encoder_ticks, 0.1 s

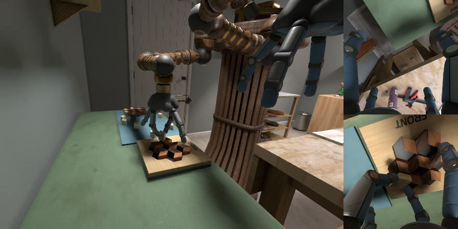R joints 13 83 -92 90 83 -88 62, 659 95 92, 0 -1 -100, 96 26 0, 23, tips 0 -22 178, 116 0 177, -1 21 178, -128 0 172. L joints -19 102 81 96 -103 -98 11, 633 529 334, 0 0 -100, 0 -100 0, 195, tips 0 110 179, 110 0 179, 0 -110 179, -110 0 179. Torso joints 298. Base. Camera 1018 635 377, -58 -76 -30, -80 59 4
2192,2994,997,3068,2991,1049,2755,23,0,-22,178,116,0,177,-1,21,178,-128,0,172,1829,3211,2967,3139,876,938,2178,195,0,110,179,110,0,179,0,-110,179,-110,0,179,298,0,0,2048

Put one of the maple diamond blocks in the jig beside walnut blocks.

2194,2994,996,3071,2989,1051,2756,9,0,-11,173,116,0,177,0,5,170,-129,0,171,1830,3211,2968,3139,876,938,2178,195,0,110,179,110,0,179,0,-110,179,-110,0,179,298,0,0,2048
